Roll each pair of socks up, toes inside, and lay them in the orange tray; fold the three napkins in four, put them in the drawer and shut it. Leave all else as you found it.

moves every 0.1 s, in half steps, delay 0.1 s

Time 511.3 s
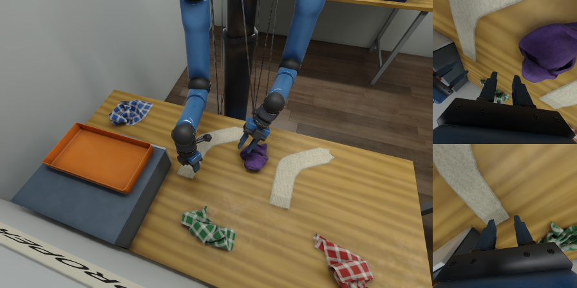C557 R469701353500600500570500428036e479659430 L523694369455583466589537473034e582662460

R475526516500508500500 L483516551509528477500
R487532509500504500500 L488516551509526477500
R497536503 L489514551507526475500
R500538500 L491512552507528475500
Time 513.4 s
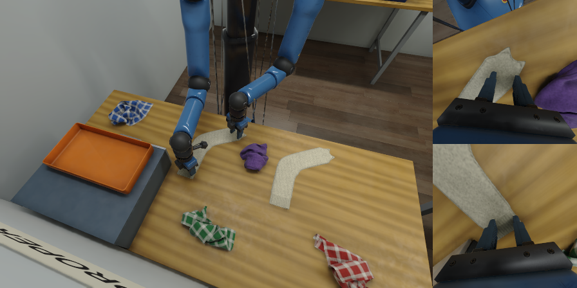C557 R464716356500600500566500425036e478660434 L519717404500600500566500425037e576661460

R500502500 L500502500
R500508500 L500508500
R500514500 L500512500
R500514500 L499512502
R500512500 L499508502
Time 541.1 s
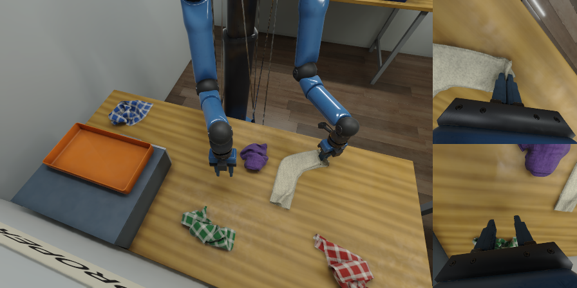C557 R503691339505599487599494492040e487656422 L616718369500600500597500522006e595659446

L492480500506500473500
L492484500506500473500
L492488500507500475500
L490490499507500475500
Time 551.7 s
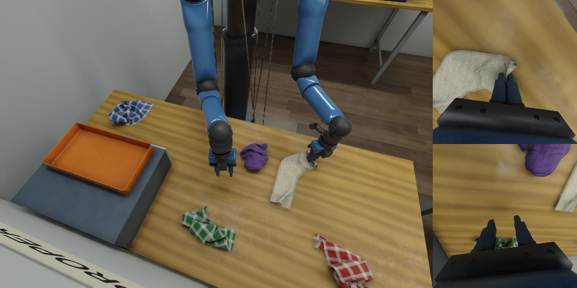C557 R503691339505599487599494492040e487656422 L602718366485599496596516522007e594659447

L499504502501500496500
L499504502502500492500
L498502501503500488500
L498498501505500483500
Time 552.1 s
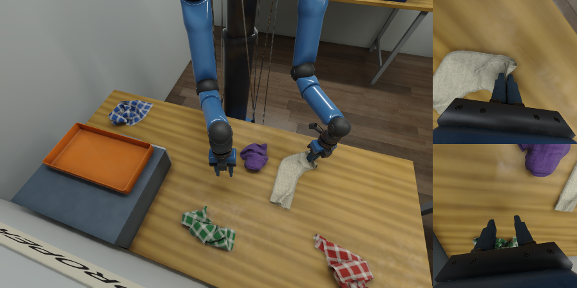C557 R503691339505599487599494492040e487656422 L601718366487599497597513522007e593659447

L498494501507500477500
L496492501506500473500
L494492498506500473500
L494492498506500473500
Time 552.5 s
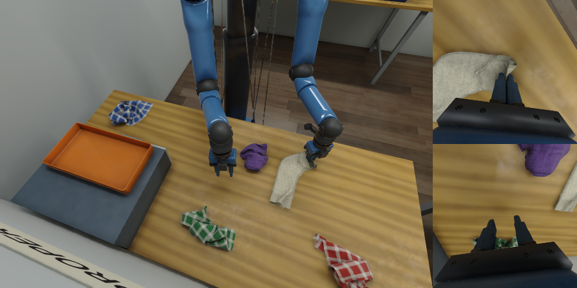C557 R503691339505599487599494492040e487656422 L601717367503600500597497522007e591659446

L494492498508500473500
L494492498507500475500
L494492498505500474500
L492494500506500473500
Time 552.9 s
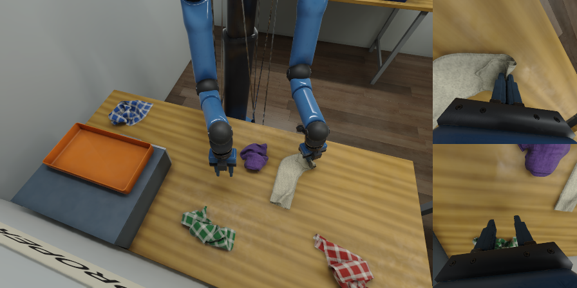C557 R503691339505599487599494492040e487656422 L600715366523597506595477522007e588658443

L492494500506500473500
L492494498505500474500
L492496498505500474500
L490496497506500473500
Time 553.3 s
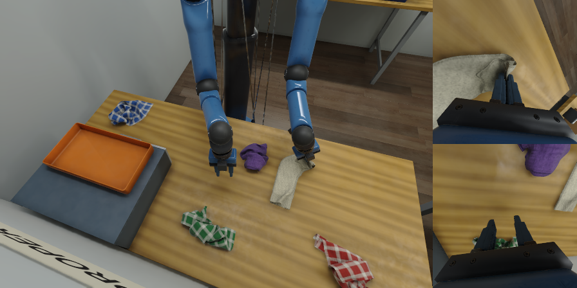C557 R503691339505599487599494492040e487656422 L598714366542590510588457520007e584657439

L490500499508500473500
L490500499507500475500
L490502499505500474500
L490502497505500474500
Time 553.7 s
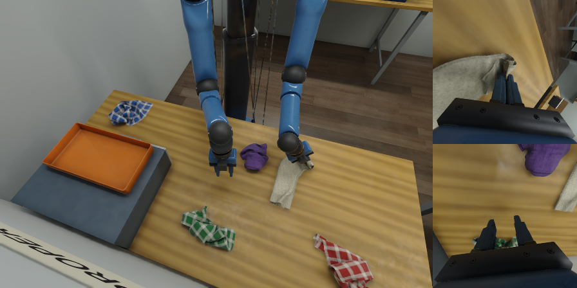C557 R503691339505599487599494492040e487656422 L596714365559580514578440518007e579654434

L490504497505500476500
L492504500504500480500
L494504500504500487500
L496502499503500490500
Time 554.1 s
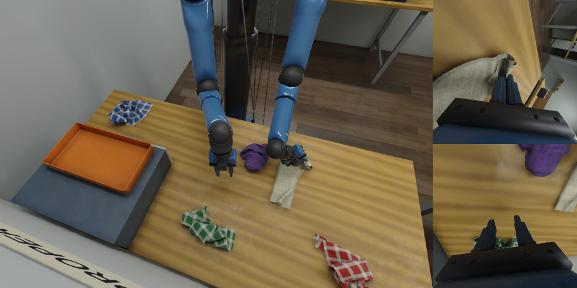C557 R503691339505599487599494492040e487656422 L594715365572567517566426515006e574650428

hold
hold
hold
hold
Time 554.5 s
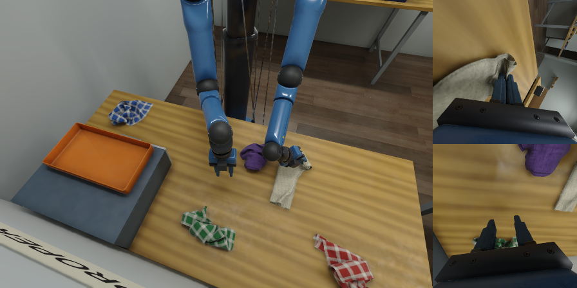C557 R503691339505599487599494492040e487656422 L593715365575564517562423515006e573648425

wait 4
L500498500500500500505
L500496500
L500496500500500500507
L498496499
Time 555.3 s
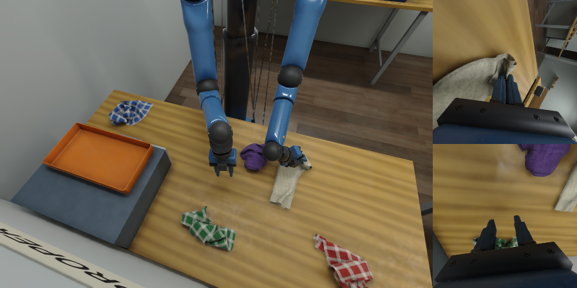C557 R503691339505599487599494492040e487656422 L593714365575564517563423515006e573649426

hold
L496498501
L494498500
L490496497
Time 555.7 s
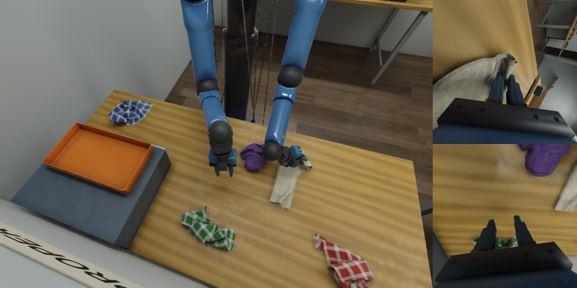C557 R503691339505599487599494492040e487656422 L593714365575564517563423515014e573649426

L488494497
L484494498
L480492496499500502503
L481490494
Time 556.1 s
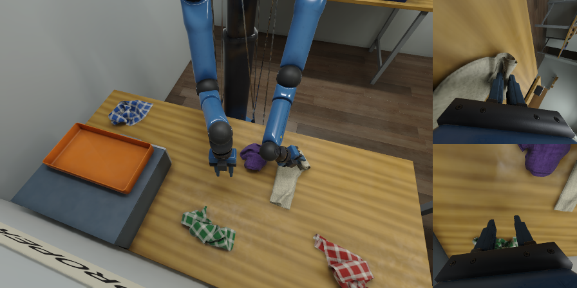C557 R503691339505599487599494492040e487656422 L590713364575564517563423514014e571648425

L483490495499500504505
L486486498499500510500
L490480499498500516508
L496474499494500521500
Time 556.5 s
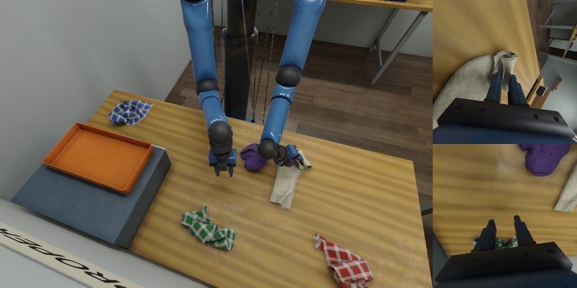C557 R503691339505599487599494492040e487656422 L586710363571569517567427515024e571648425

L501474502495500526504
L508478502494500529500
L512484503494500529503
L513488504494500529500
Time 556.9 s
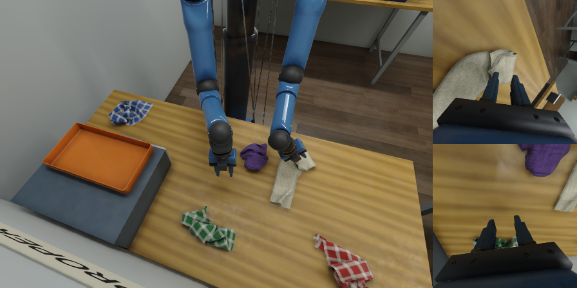C557 R503691339505599487599494492040e487656422 L587705363555582513580443518031e576652432

L516492502494500527503
L518494503494500527500
L520492504494500529504
L519492506494500529500
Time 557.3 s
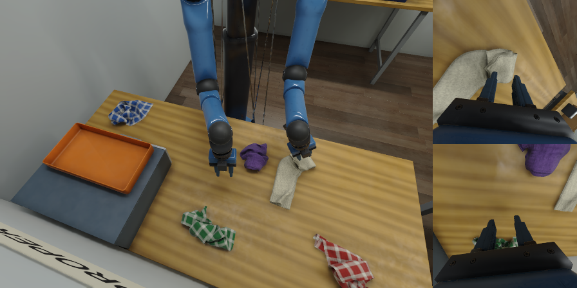C557 R503691339505599487599494492040e487656422 L590703364536593509591463521038e581656437

L517492505494500529503
L517492505494500529500
L517490505492498527500
L515492504495498526500
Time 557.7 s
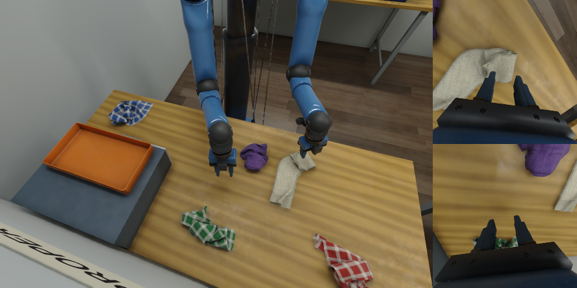C557 R503691339505599487599494492040e487656422 L594701365514599503596485522041e587657441

L512492501496500522503
L508494502496500513500
L506498502498500508500
hold
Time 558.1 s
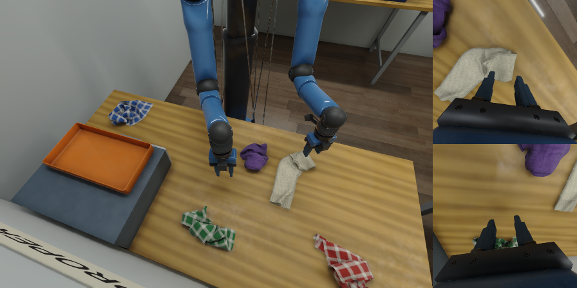C557 R503691339505599487599494492040e487656422 L597700365501600500597499523044e590658443

hold
L494500498
L487502496500498500494
L473504492501496498500
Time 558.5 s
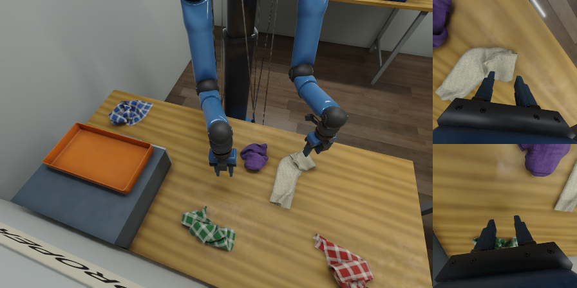C557 R503691339505599487599494492040e487656422 L596700365500600500597500523044e590658443

L463508490501494498500
L454510485501492498494
L449510481501492498494
L447510483501492498494
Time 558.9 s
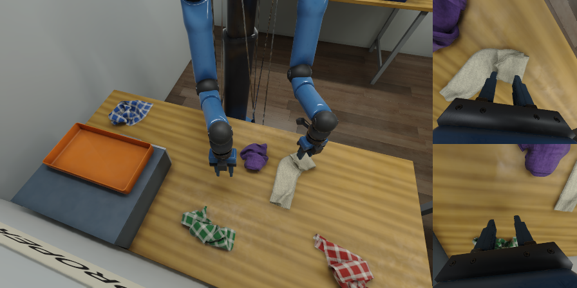C557 R503691339505599487599494492040e487656422 L587702362501600500596499528032e588658441

L450514486501492498494
L458518486500492500494
L468524489500494500494
L481534494500496500494
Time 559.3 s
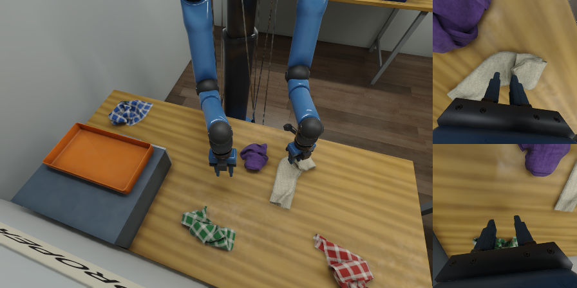C557 R503691339505599487599494492040e487656422 L577706359502600501594497533020e585656438

L492540498500498500494
L498540499500500500494
L500534500498500499495
L502524501
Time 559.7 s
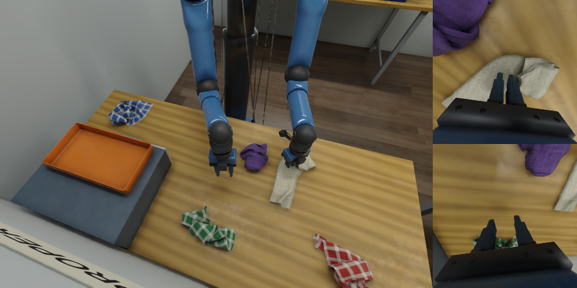C557 R503691339505599487599494492040e487656422 L576714358503600502594497534007e584656437

L501514502
L499506502
L500502500
hold
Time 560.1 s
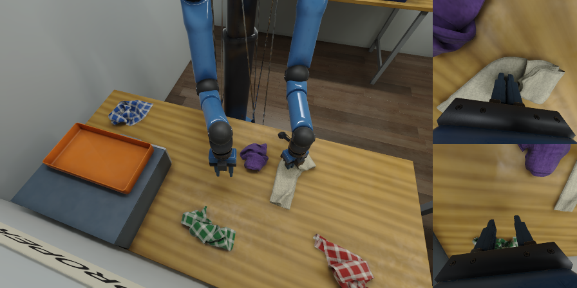C557 R503691339505599487599494492040e487656422 L576717359503600501594497535007e584656437

L500498500500500500503
L500498500500500500503
L500502500500500500503
L500506500500500500497
hold
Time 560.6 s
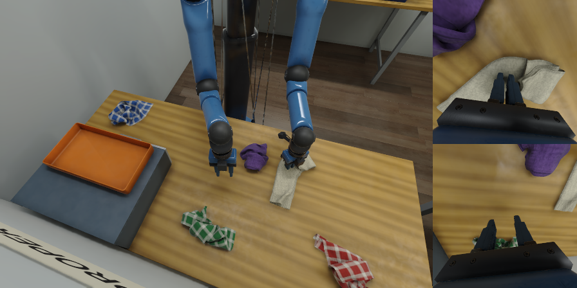C557 R503691339505599487599494492040e487656422 L576717358503600501594497535010e584656437

L500502500500500500497
L500502500500500500497
L500502500500500500497
L501500502500500500507
